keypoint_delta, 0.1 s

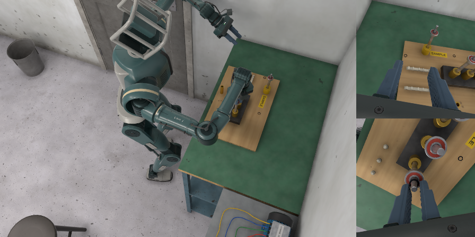R 206 1412 879, 0 100 1, 93 0 37, 14. L 220 1336 1200, 72 59 -37, -47 1 -88, 39. Base. Camera 1601, -5 87 49, 100 6 0

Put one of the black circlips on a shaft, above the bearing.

R500502500504500502496500498
